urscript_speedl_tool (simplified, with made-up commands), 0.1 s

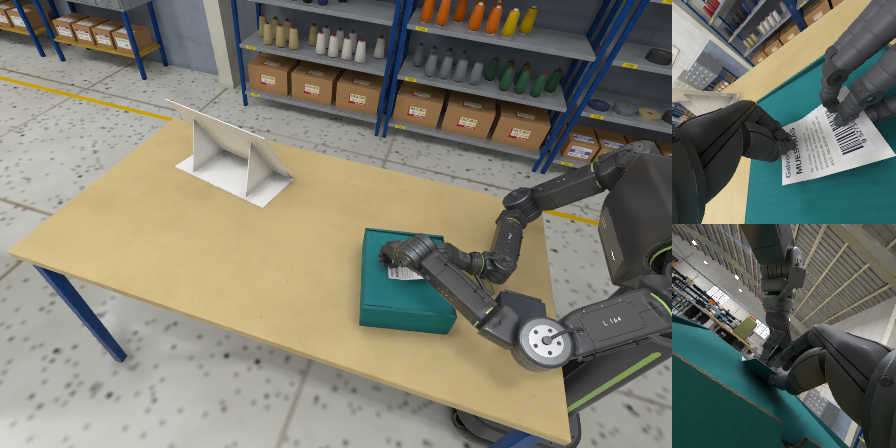R 303 786 619, -84 53 9, -53 -85 6, 12, tips 14 25 105, 17 47 106, 4 51 105, -10 50 101, -23 50 92. L 219 805 628, 0 100 0, 23 0 -97, 0, tips 11 -42 102, 18 -37 103, 3 -39 103, -10 -42 102, -23 -44 92. Base. Camera 906, 5 72 69, 100 -7 0

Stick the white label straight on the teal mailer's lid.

right: speedl(in_tool([-0.005, -0.017, -0.059, 0.00, 0.00, 0.00]), a=5)
right: rq_move(125)
right: set_thumb([-0.001, -0.041, -0.003])
right: set_index([0.000, 0.015, -0.002])
right: set_middle([0.000, 0.028, 0.005])
right: set_ring([0.000, 0.014, -0.003])
right: set_little([0.003, 0.017, 0.001])
left: speedl(in_tool([0.000, 0.000, 0.000, 0.00, 0.00, 0.00]), a=5)
left: rq_move(255)
left: set_thumb([0.000, 0.000, 0.000])
left: set_index([0.000, 0.000, 0.000])
left: set_middle([0.000, 0.000, 0.000])
left: set_ring([0.000, 0.000, 0.000])
left: set_little([0.000, 0.000, 0.000])
set_base([0.000, 0.000, 0.00])
